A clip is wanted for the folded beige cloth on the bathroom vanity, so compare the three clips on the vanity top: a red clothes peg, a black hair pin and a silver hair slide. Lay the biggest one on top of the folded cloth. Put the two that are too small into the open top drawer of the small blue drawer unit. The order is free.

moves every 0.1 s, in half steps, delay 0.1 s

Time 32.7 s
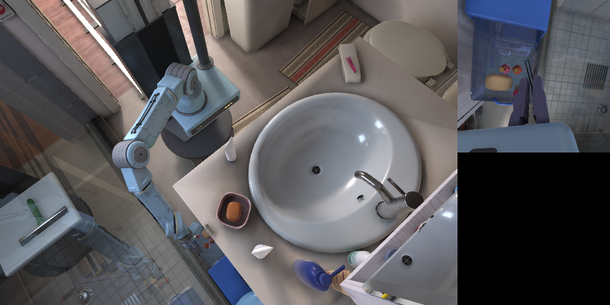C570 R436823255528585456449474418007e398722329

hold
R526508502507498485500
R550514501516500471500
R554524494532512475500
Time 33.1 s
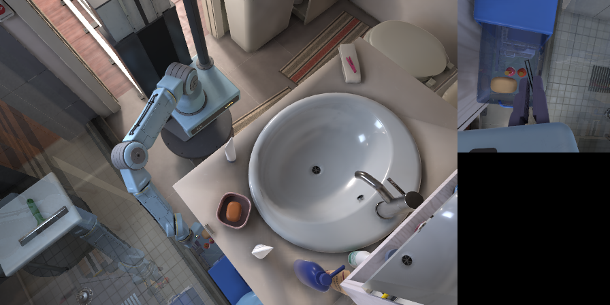C570 R440824255535584459447481417007e396725329

R554536486544524486500
R544554486544528496500
R527568486534528503500
R519580489520522508500
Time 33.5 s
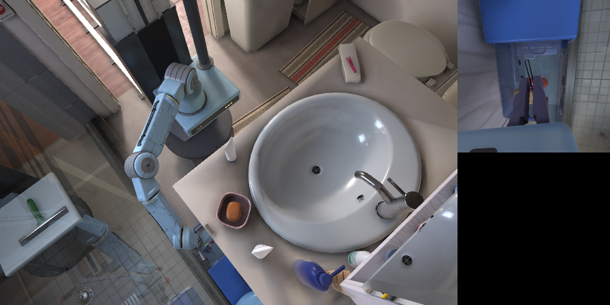C570 R450833252538590478433510426007e401740325

R514582492510514510500
R510570493504508509500e540560494
R505554494502506506500
R502540496
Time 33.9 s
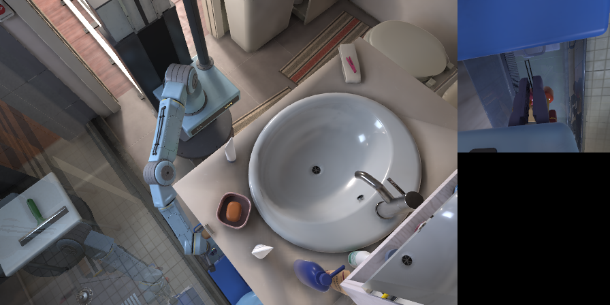C570 R453849250530594482425512435007e414754322

R503532498
R503526498498500501500
R505524497
R502514496
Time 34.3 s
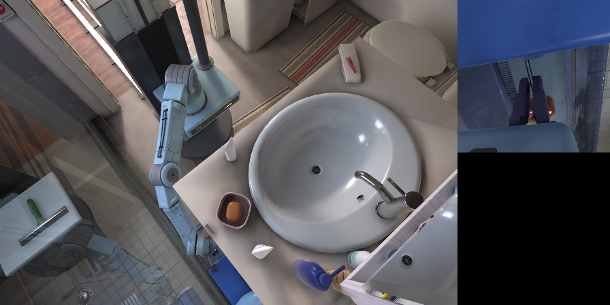C570 R454856250529594482424511435007e417761322

R499506498500500500510
hold
R500500500
hold
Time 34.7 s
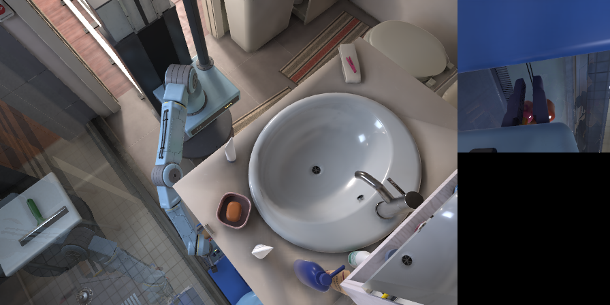C570 R454857249529594482424511435013e418763322

hold
hold
R496476501499498498500
R490448502495498496500
R483422504491498494500
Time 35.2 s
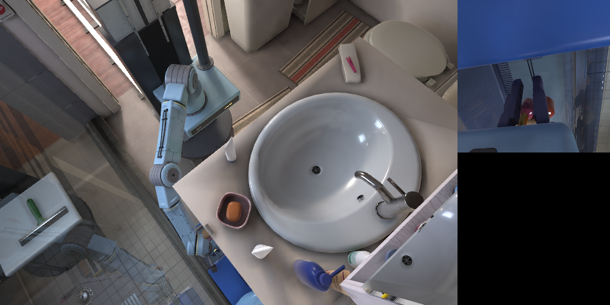C570 R453854249530594481425510435017e417761322

R481408508491496494500
R476398514491496494500e440404515
R472400522490496492500e434406524
R463404534490498492500e433404533
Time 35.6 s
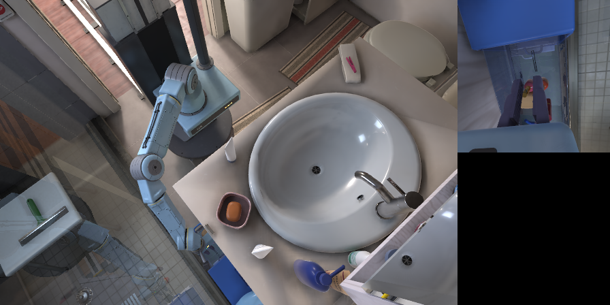C570 R449833252534590475427509432017e406742324

R457414547491500494500e431408541
R452414553491500494500
R452418556493500493500
R452420556493500493500
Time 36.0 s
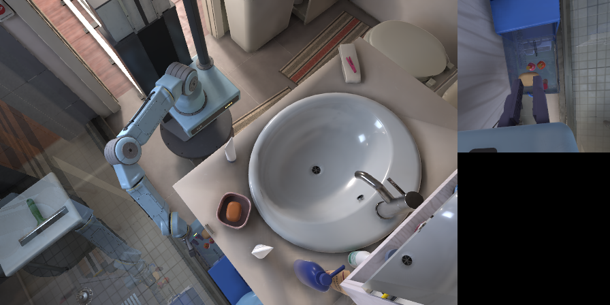C570 R439814263538587468428507431017e391721332

R452420556493500493503
R455416554491500494500
R459412549491500494500e443442575
R462408544493500493500e445448578
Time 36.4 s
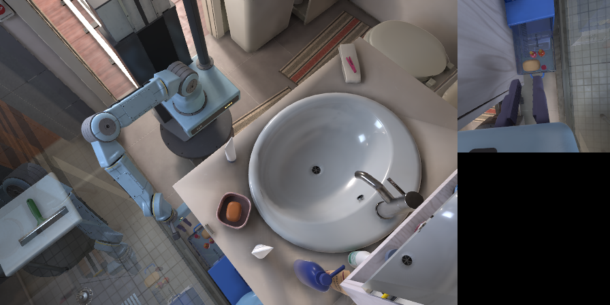C570 R429796275542582462428505431020e378705347

R464406540494500495500e453450579
R471400535e468448576
R472396530e480448573
R477394523501500502500e490448566
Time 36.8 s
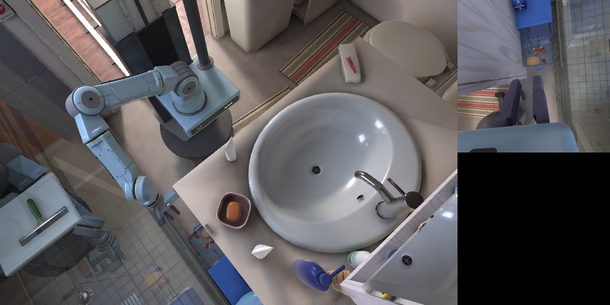C570 R423777283544580459428505431020e368693364

R484394519e500452559
R491392511e509454550
R497390507501500502500e516456543
R509394499e524460530
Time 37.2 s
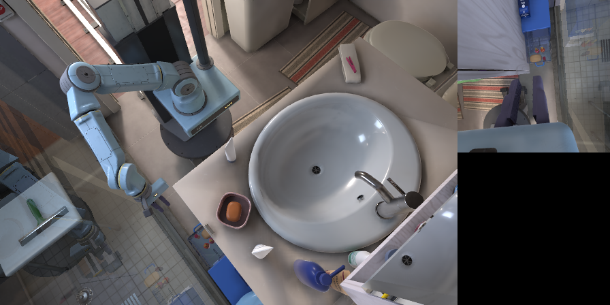C570 R419751288543581460428504431020e368682378

R520394491e533464519
R536402482500502503500e543466502
R551410471
R566426461500500503500
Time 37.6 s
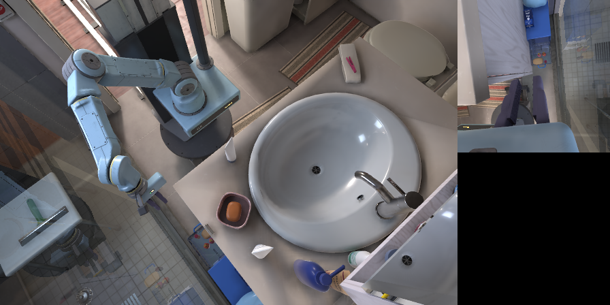C570 R423731286542581460427503431020e375673382

R575440454500500503500
R585450447501502504500e568494447
R587458446499502506500e569504442
R588474448
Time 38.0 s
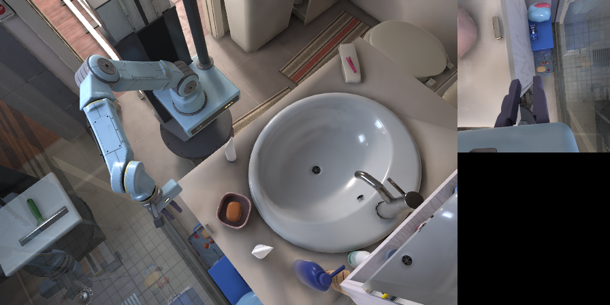C570 R442715275539583459427501432020e389670373

R585488454498502501500
R575508467498506501500
R561522479497508500500
R538524488497506500500
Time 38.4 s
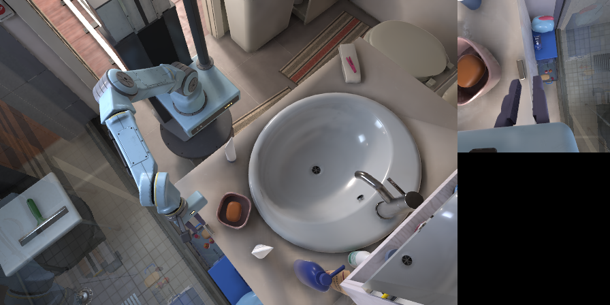C570 R459714266537583458425500434020e404672361

R523520494499504498500
R509512499
hold
R500500500
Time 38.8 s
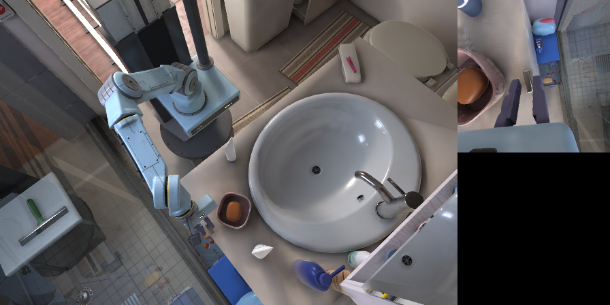C570 R464718265537582456423500436020e407672359

hold
hold
R501504502
R502508503500498500500e490504497
R500510503
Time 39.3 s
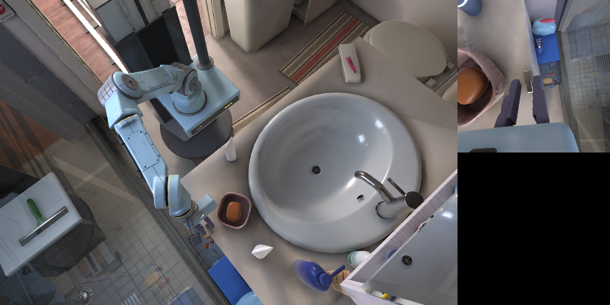C570 R464718265537582456423500436020e407672359

R500510503500498500500
R502510503
R501510502
R500510500
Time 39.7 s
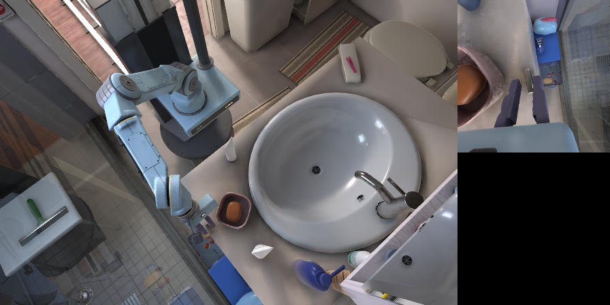C570 R464720266537582457424500435020e406673359

R500508500
R500508500
R500508500
R500510500
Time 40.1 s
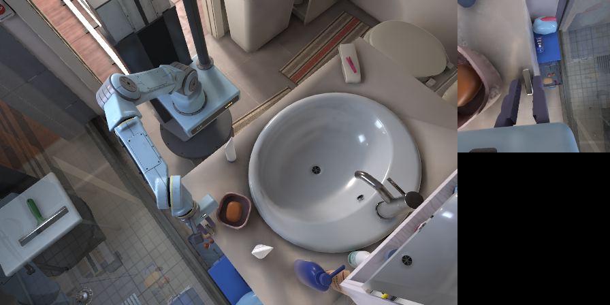C570 R464722266537582457424500435020e406673358

R500510500
R500500500
hold
hold
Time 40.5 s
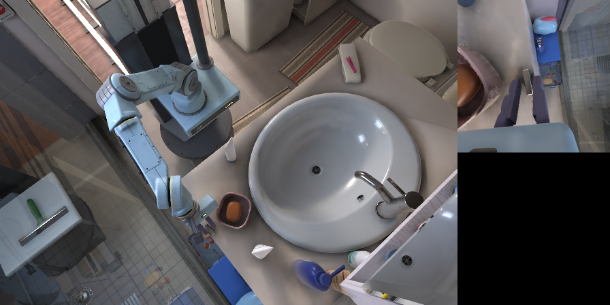C570 R464722266537582456424500435020e406673358

hold
hold
hold
R500500500500500500480
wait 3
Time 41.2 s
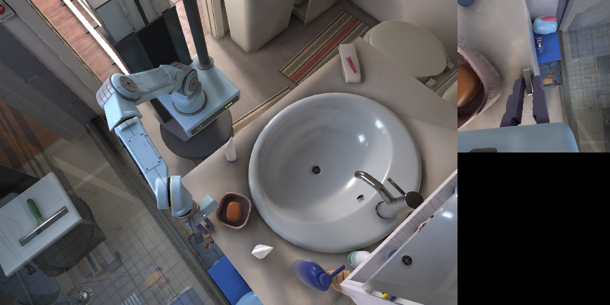C570 R464722266537582457424500435014e406673358

hold
hold
R500494500
R500482500
R500470500
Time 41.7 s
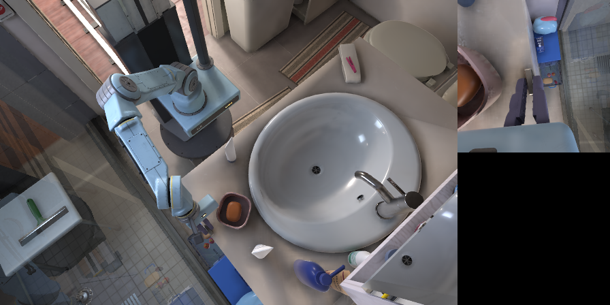C570 R464722266537582457424500435011e406673358

R500458500
R500462500
R500480500
R500496500
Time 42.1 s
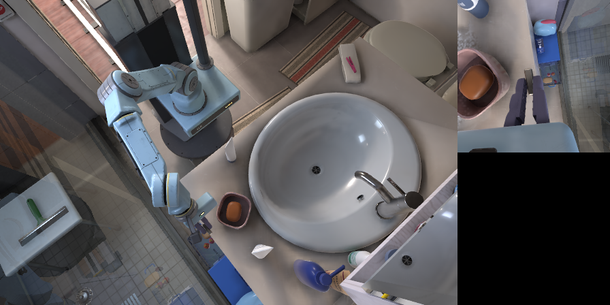C570 R464714266537582457424500435011e407671360

hold
hold
R481504484
R461512469500500503500
R441524454499502506500e482532471
